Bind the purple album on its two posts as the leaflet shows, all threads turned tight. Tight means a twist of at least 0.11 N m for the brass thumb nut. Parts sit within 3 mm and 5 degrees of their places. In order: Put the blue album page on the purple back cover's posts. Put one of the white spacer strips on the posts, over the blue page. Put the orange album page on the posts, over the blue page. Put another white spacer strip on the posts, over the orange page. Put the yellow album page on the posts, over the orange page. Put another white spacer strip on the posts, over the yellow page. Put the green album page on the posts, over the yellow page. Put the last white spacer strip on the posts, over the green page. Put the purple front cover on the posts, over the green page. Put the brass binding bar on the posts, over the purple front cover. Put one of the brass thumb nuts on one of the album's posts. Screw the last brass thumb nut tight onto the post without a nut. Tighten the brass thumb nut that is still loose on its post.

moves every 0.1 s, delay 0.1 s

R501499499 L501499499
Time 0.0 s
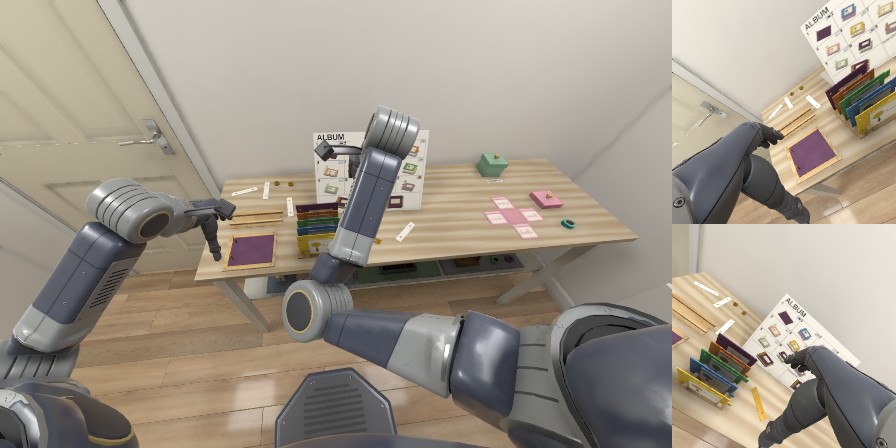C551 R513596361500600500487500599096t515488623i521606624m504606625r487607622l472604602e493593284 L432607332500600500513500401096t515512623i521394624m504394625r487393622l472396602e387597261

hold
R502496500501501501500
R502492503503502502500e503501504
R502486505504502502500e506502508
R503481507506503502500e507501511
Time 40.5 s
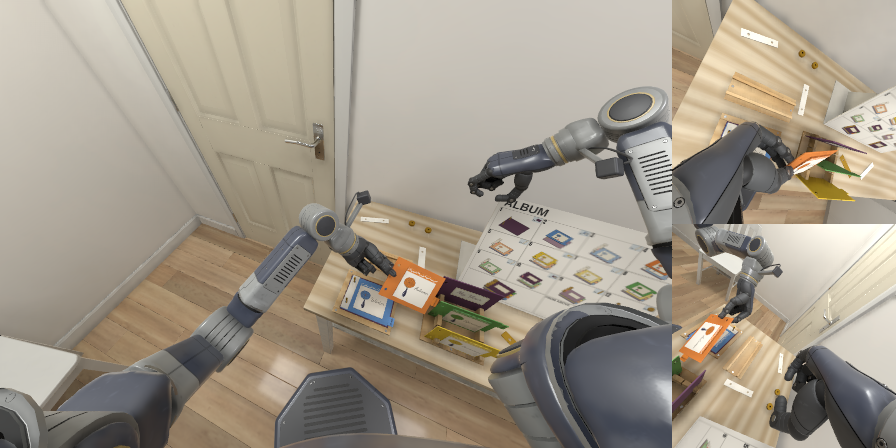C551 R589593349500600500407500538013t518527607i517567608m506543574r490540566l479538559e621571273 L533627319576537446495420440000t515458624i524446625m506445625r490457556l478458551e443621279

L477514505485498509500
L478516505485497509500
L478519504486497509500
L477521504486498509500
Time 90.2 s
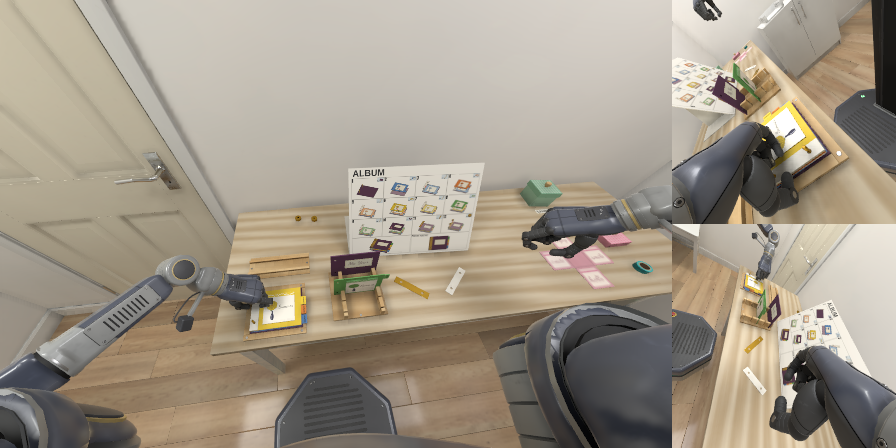C551 R616608323500600500407500537013t517527607i518567608m506543574r490540566l479539560e625561242 L442661309500600500400500491013t518473606i518433608m506457574r490460565l479461558e381594244

L500475500r500500501
L499481499
L500491499
hold
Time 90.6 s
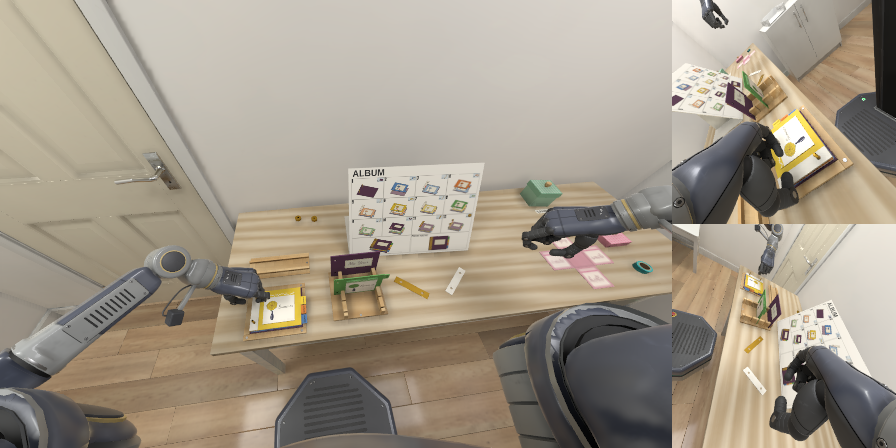C551 R616608323500600500407500537013t517527607i518567608m506543574r490540566l479539560e625561242 L442652309500600500400500491013t518473606i518433608m506457574r490460566l478462559e378590244

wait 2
L499500499
hold
Lt500502504i499496506m500500504
Lt500512514i500484516m499498521
Lt500525517i501470516m498478542
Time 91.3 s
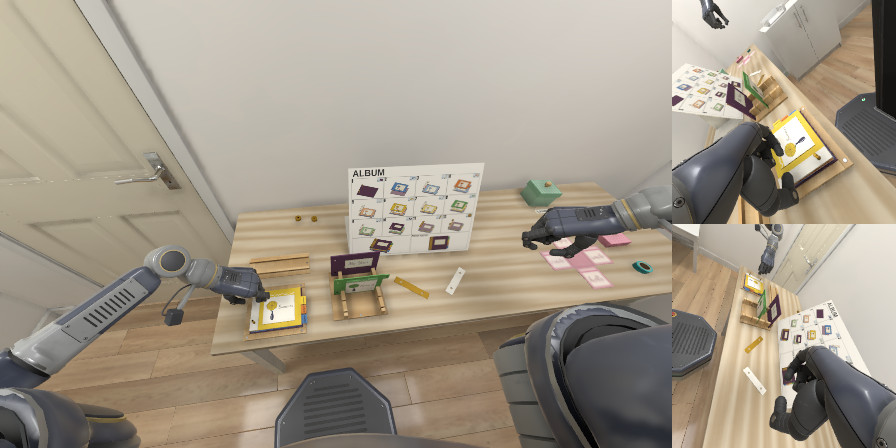C551 R616608323500600500407500537013t517527607i518567608m506543574r490540566l479539560e625561242 L442652309500600500400500491016t518475609i517430612m506457577r490460566l478462559e378590244

Lt499532511i503468508m500445544
Lt499525503i505483501m501447527
Lt498513499i506494499m502464508
Lt498506499i504497499m501483500
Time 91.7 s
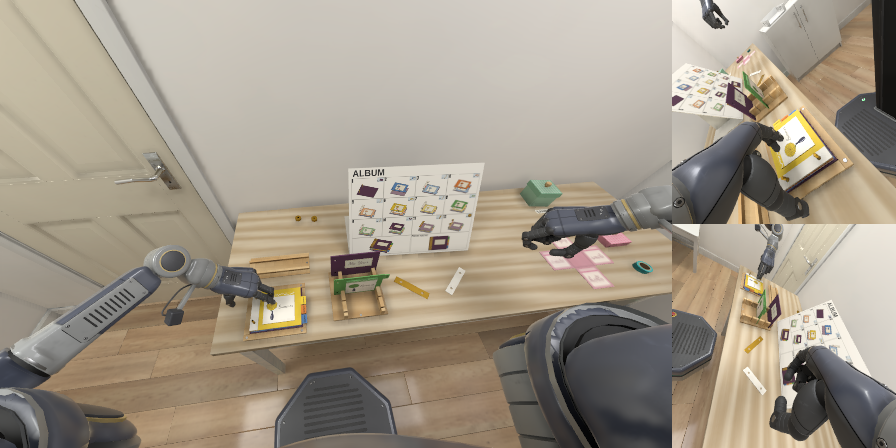C551 R616608323500600500407500537013t517527607i518567608m506543574r490540566l479539560e625561242 L442652309500600500400500491092t517508624i521397625m506405626r490460566l478462559e378590244

hold
hold
hold
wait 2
Le507516495
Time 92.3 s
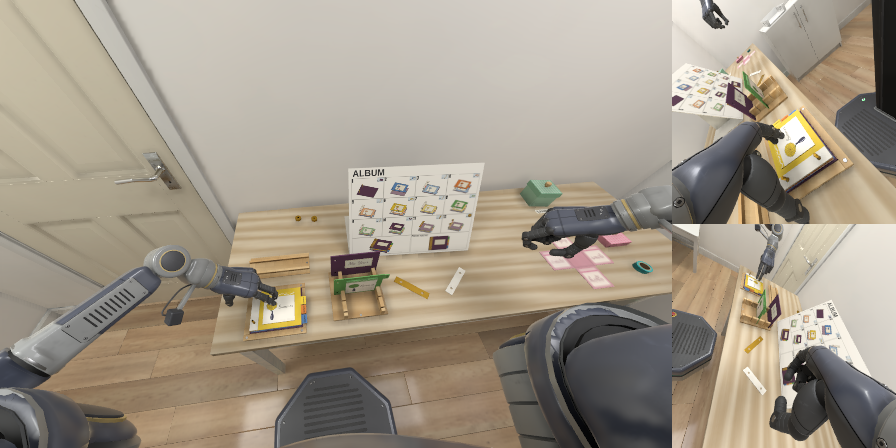C551 R616608323500600500407500537013t517527607i518567608m506543574r490540566l479539560e625561242 L442652309500600500400500491096t515512623i524394624m506394625r490460566l478462559e378590244

Le515530490
Le519533490
Le521532492
Le523531494
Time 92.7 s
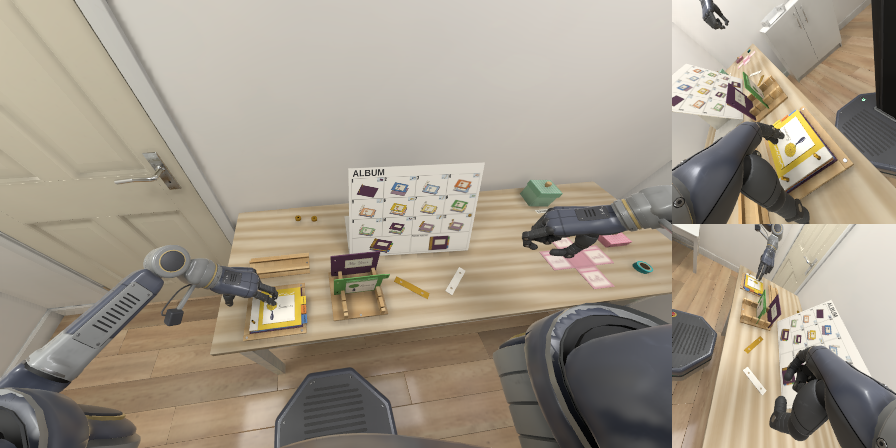C551 R616608323500600500407500537013t517527607i518567608m506543574r490540566l479539560e625561242 L442652309500600500400500491096t515512623i524394624m506394625r490460566l478462559e384600240

Le525529496
Le526527497
Le525523499
hold
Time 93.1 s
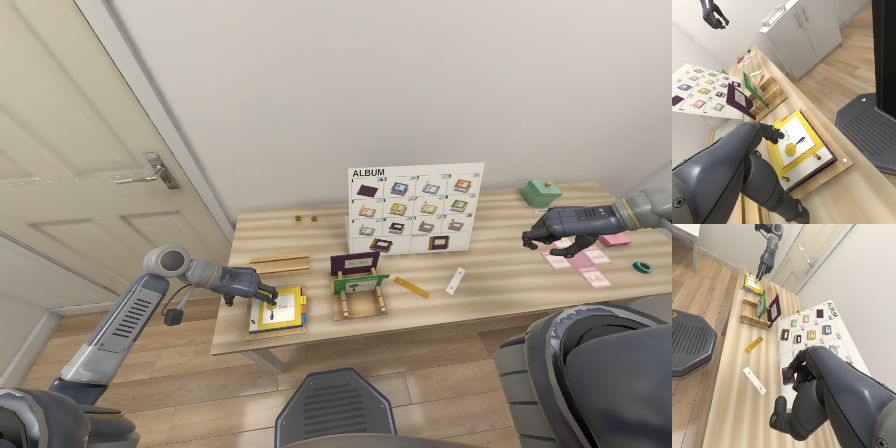C551 R616608323500600500407500537013t517527607i518567608m506543574r490540566l479539560e625561242 L442652309500600500400500491096t515512623i524394624m506394625r490460566l478462559e395613238

Le505504501
hold
hold
hold
